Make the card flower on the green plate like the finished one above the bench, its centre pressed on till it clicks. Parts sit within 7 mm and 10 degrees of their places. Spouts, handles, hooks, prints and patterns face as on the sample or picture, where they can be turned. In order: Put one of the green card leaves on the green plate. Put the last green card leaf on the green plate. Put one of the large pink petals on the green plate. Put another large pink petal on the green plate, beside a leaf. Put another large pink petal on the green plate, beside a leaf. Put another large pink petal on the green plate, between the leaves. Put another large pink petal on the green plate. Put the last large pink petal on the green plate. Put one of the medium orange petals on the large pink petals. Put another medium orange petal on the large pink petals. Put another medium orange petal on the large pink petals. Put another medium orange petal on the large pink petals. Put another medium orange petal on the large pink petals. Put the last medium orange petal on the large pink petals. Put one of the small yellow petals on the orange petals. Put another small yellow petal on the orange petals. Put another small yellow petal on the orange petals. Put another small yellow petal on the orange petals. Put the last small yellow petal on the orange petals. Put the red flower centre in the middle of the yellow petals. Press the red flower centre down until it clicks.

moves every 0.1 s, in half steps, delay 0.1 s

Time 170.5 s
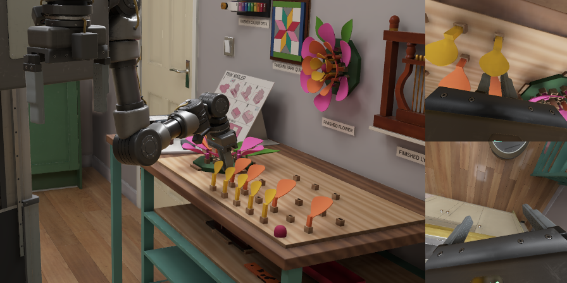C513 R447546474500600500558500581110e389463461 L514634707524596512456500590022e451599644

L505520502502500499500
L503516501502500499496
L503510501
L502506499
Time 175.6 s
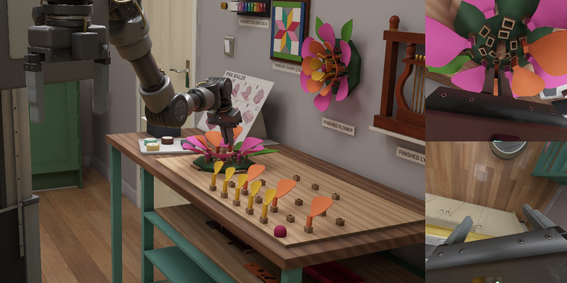C513 R447546475500600500558500581110e389463461 L516629776521592532417500555010e466584691

L500528500
L500526500
L500522500
L500516500
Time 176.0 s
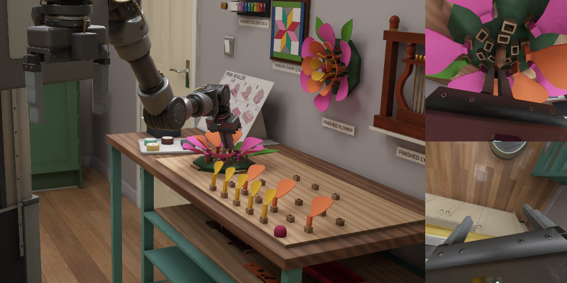C513 R447546474500600500558500581110e389463461 L516633776523591534417500555010e466585690

hold
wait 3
L500500500500500500500
hold
hold
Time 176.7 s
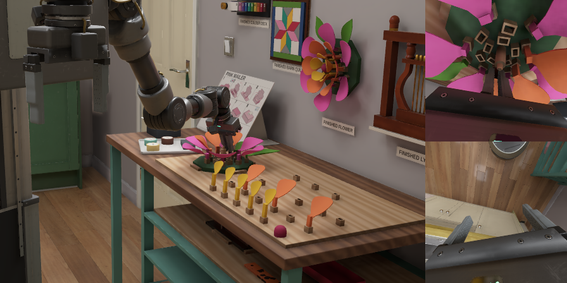C513 R447546474500600500558500581110e389463461 L516634776523591534417500555010e466585689

hold
L501500502500500500508
hold
hold
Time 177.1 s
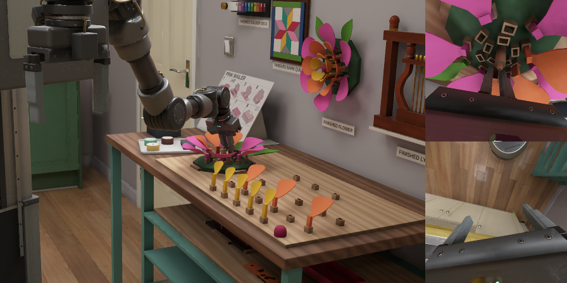C513 R447546474500600500558500581110e389463461 L516634777523591534417500555018e466585690

L500500500
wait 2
L495486493
L492470484
L490456467502504499500
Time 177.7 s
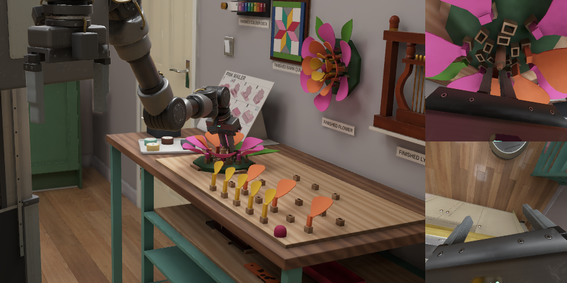C513 R447546475500600500558500581110e389463461 L515632776523591534417500555018e465586688

L493450451504508499504
L501452427506506498500
L509460407506504498500
L513470393506504498500
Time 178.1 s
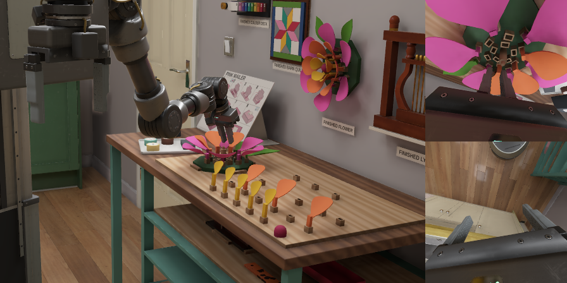C513 R447546475500600500558500581110e389463461 L515623764525590536419499558022e460592678

L512478392506504498500
L511488390504506499500
L511492388501508502500
L510498386499512503500
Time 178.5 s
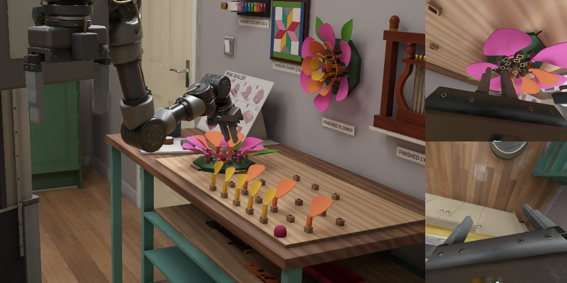C513 R447546474500600500558500581110e389463461 L517618742527588538421498561022e447597671

L507504385497516503500
L507512385495518504500
L509516384494522506500
L510524386490526508500
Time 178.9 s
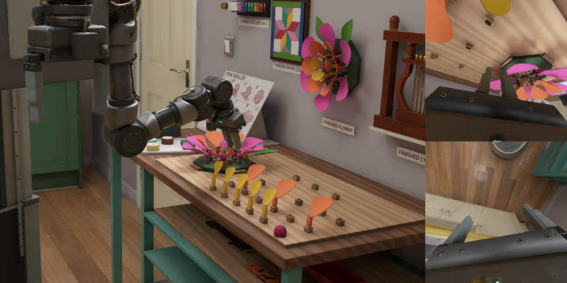C513 R447546474500600500558500581110e389463461 L519619718529590534428497569022e437598667

L511532388486530509500
L511538396487530511500
L510540411487528511500
L509542437489524510500
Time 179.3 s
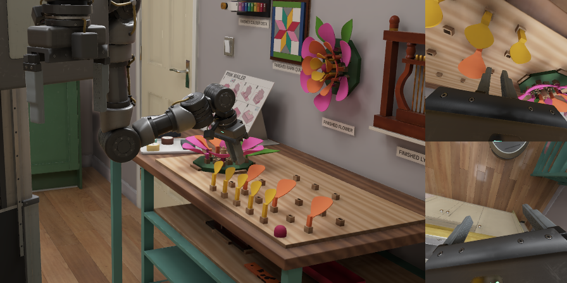C513 R447546474500600500558500581110e389463461 L521626696528594521444498583022e438600656

L510540458491520510500
L506532481495512508500
L504522494498506505500
L503512501
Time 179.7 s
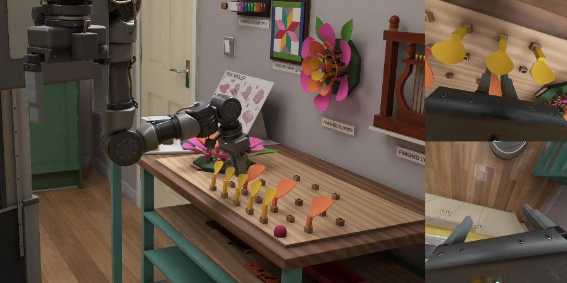C513 R447546474500600500558500581110e389463461 L523633688524596512454500589022e441600652

L500504500500502500500
hold
hold
hold
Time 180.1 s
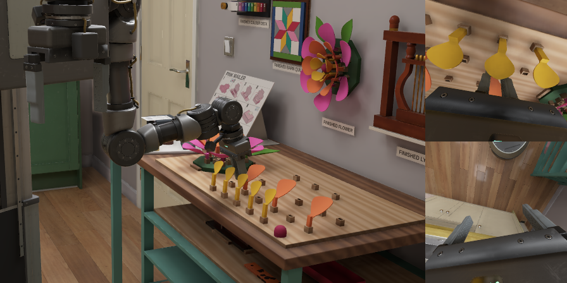C513 R447546474500600500558500581110e389463461 L523634688524596512455500589022e441600651

hold
L503506503
L506514504
L506516504
L505516502500500500496
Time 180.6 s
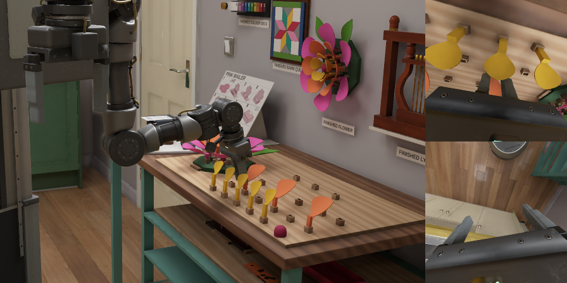C513 R447546474500600500558500581110e389463461 L524636689524596512455500589022e441600651

L503510501
L502506499
L500502500500500500496
hold
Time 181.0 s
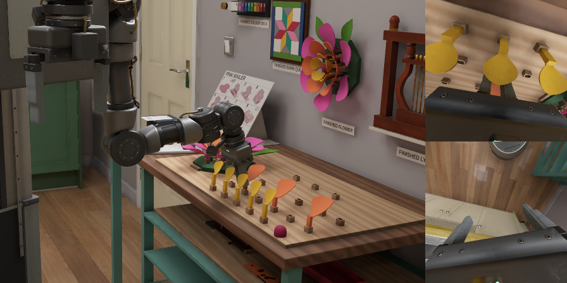C513 R447546474500600500558500581110e389463461 L524638689524596512455500589013e442600651

L500500500500500500497
L500500500
L500500500500500500497
L501500502500500500497
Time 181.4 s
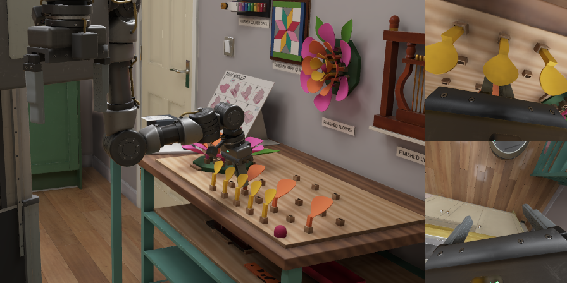C513 R447546474500600500558500581110e389463461 L524638689523596512455500589012e442600651

hold
L500500500500500500497
hold
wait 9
L501490502
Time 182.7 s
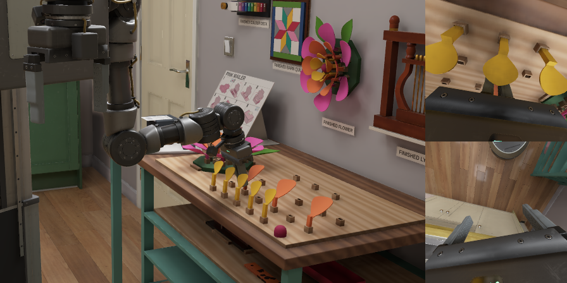C513 R447546474500600500558500581110e389463461 L524638689523596512455500589009e442600651

L501478502
L503462501
L503454503499500498500
L505448513503504490500
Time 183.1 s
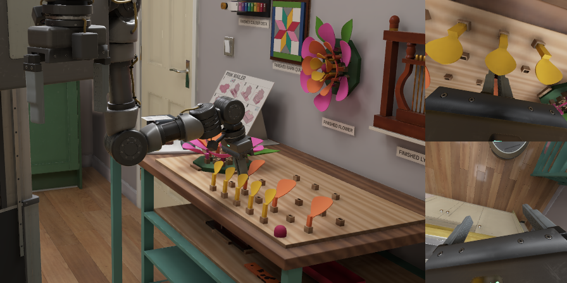C513 R447546474500600500558500581110e389463461 L525631689524596512455500589009e443600652

L506448530507510485500
L505450556510512481500
L502452582511512483500
L497460597510512486500
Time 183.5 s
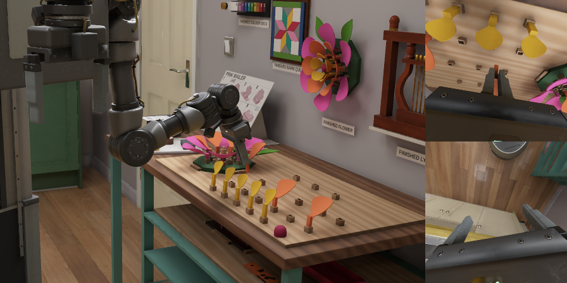C513 R447546474500600500558500581110e389463461 L525621700536592515462500593009e450599646

L495468604507514491500
L494476606504516494500
L492478607503516497500
L487482607504518499500
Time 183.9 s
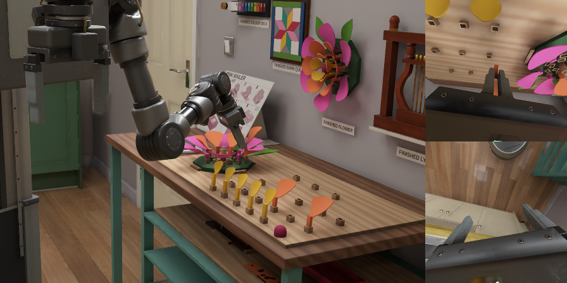C513 R447546474500600500558500581110e389463461 L524615721543589513473499596009e471594648

L486484607503520503500
L485492605500522506500
L487500605498522507500
L489512606498520507500
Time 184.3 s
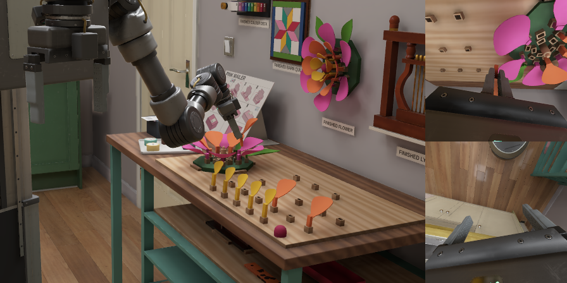C513 R447546474500600500558500581110e389463461 L521613743542590507488498599009e481587667

L492522603498516507500
L493532594499514509500
L496540584499514509500
L496546561499514509500
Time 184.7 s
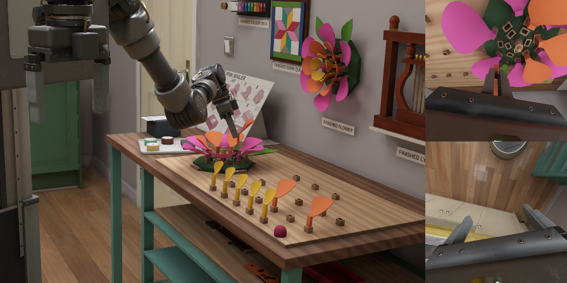C513 R447546475500600500558500581110e389463461 L520620762538593500500499600009e480580688

L497546539498510507500
L498536518499506504500
L498524507501504504500
L500512500
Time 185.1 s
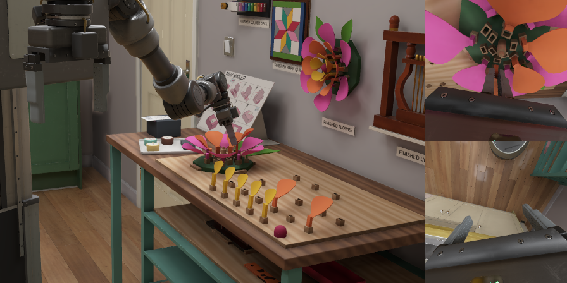C513 R447546475500600500558500581110e389463461 L520627768534594497506501600009e478576695

hold
hold
hold
hold
L498506501
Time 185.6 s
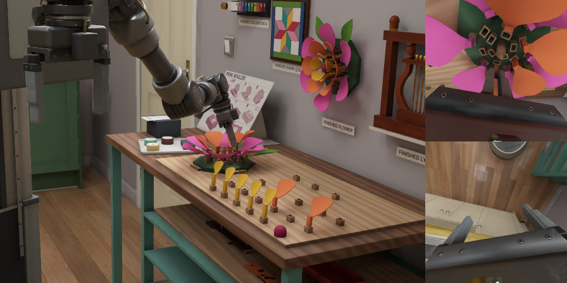C513 R447546474500600500558500581110e389463461 L520628768534594498506500600009e478576695

L498512501
L498522501
L498526501
L498526501
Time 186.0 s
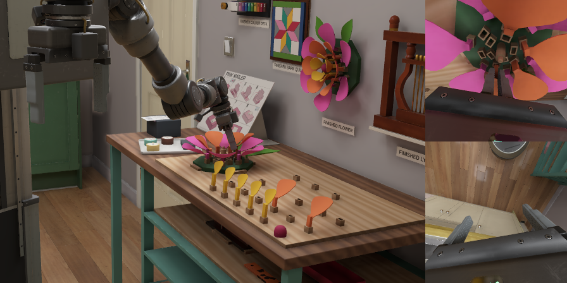C513 R447546474500600500558500581110e389463461 L520632768534594498506500600009e477577695

L500522500
L500514500
L500508500500498500500
hold
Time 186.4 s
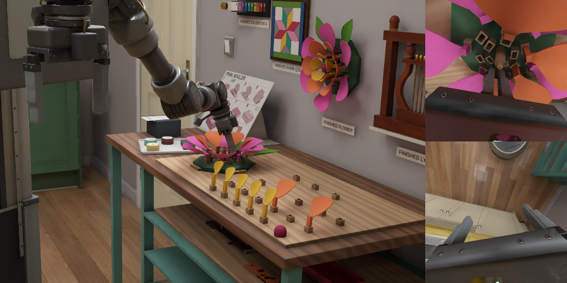C513 R447546474500600500558500581110e389463461 L520634768534594498506500600009e477577696

hold
hold
L500502500500500500508
hold
hold
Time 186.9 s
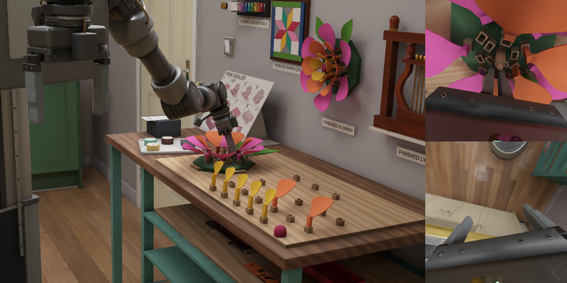C513 R447546474500600500558500581110e389463461 L520635768534594498506500600017e477577695

hold
hold
hold
L494482500
L487466498
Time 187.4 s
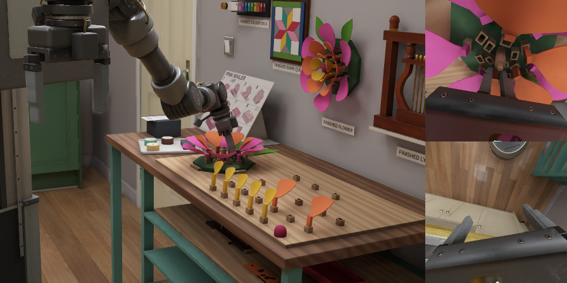C513 R447546474500600500558500581110e389463461 L519634768534594498506500600017e477577695

L487454488500496500500
L489452470499490498504
L498452441501488496500
L506456417501486496500
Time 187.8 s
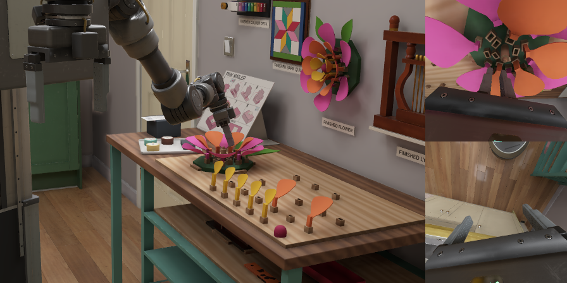C513 R447546475500600500558500581110e389463461 L517624762535593501500499600021e478581687

L516466398501488496500
L520474391500488494500
L524484389500488494500
L526488391500488494500
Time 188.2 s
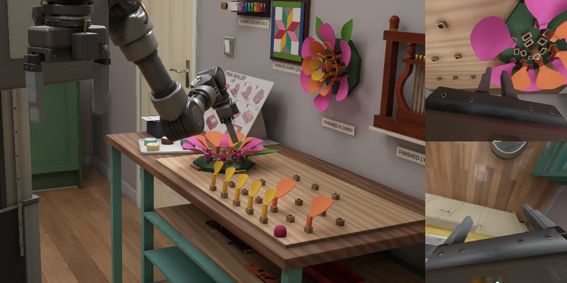C513 R447546474500600500558500581110e389463461 L521618741539592505491498600021e479588667

L528494390501490496500
L529496392501490496500
L529500392501488496500
L529502392501488496500
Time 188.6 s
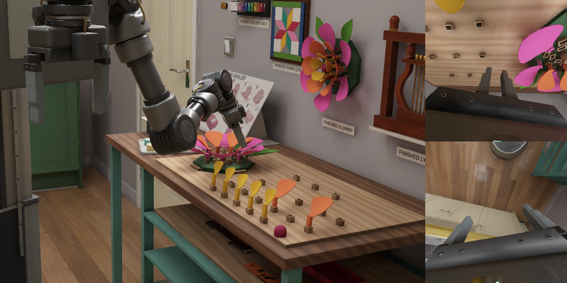C513 R447546474500600500558500581110e389463461 L527617719541591509482498598021e472594649

L529506392499488498500
L528508394500488500500
L528512394499490503500
L525514393497490503500
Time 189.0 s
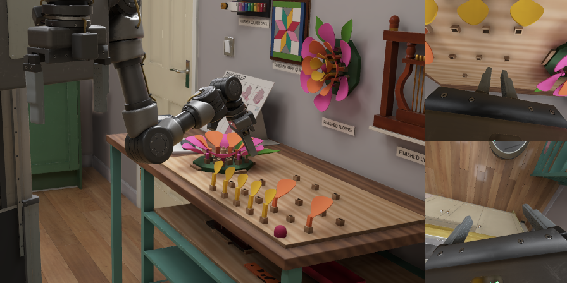C513 R447546474500600500558500581110e389463461 L533618696540591513474497597021e454599645

L525514393496490506500
L523518392495490508500
L521522393493490511500
L519524393494488513500
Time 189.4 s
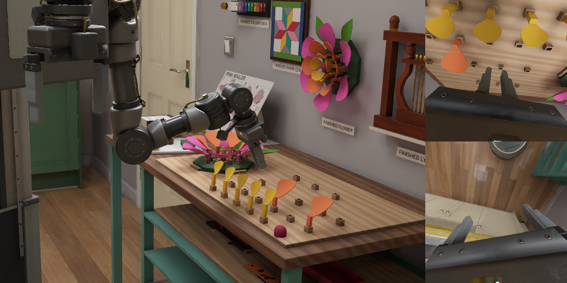C513 R447546474500600500558500581110e389463461 L537622674533593513466499594021e447599658

L519528400492488513500
L516536409491488516500
L515540431491488516500
L511538454492490513500
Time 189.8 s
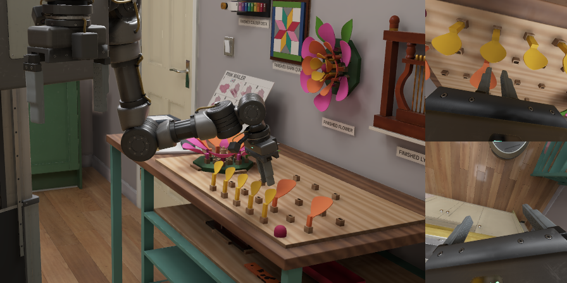C513 R447546474500600500558500581110e389463461 L540629655522597511458499591021e454598660

L507530478493494509500
L502522493496496506500
L500512500
hold
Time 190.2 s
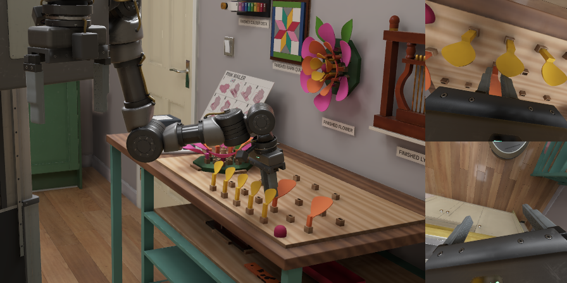C513 R447546474500600500558500581110e389463461 L541634652517598509455500589021e457598657

hold
hold
hold
L503506503
L504512505
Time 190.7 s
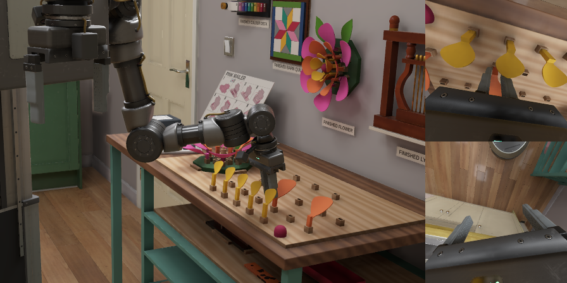C513 R447546474500600500558500581110e389463461 L541634652517598509455500589021e457598656

L503516503
L503516501500500500496
L503512501
L503506501
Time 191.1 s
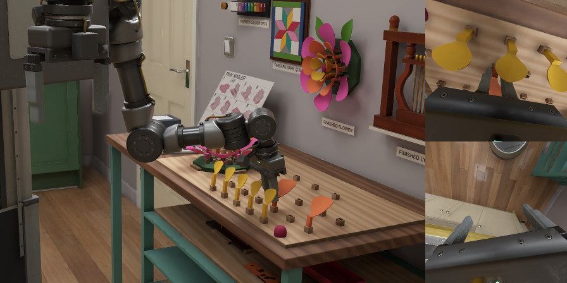C513 R447546474500600500558500581110e389463461 L542638653517598509455500589017e457598656

L500502500500500500496
hold
L500500500500500500497
hold
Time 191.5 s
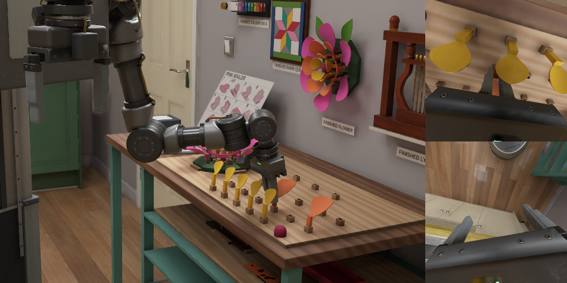C513 R447546474500600500558500581110e389463461 L542638653517598509455500589013e457598656

L500500500500500500497
L500500500500500500497
hold
L500500500500500500497
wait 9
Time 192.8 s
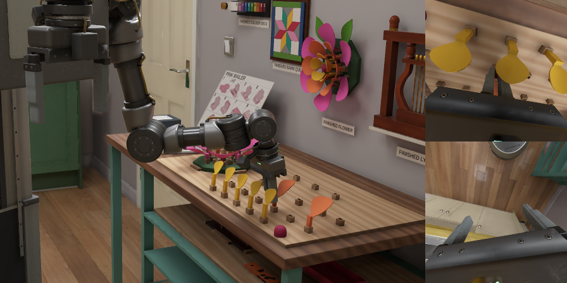C513 R447546474500600500558500581110e389463461 L542638653517598509455500589009e457598656

L501490502
L501478502
L503462501
L501454504499502498500
L500450511504512494500
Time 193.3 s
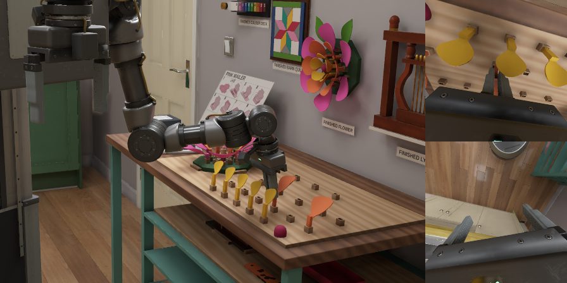C513 R447546474500600500558500581110e389463461 L543632653517598509455500589009e458597656

L497450522507522489500
L488450543510526486500
L480450562513526483500
L475452579514526480500
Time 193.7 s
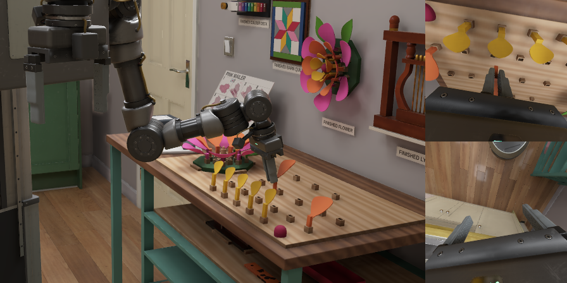C513 R447546474500600500558500581110e389463461 L541622659527596510469498595009e453598659

L472458589512524481500
L471464596511524483500
L472470599510522486500
L473476601507522489500
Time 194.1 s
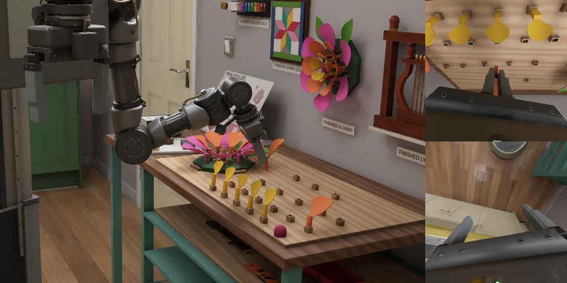C513 R447546475500600500558500581110e389463461 L535613678541591512486494599009e448600648

L475484601505524492500
L477490602505526496500
L478496604503528501500
L479498606501530504500
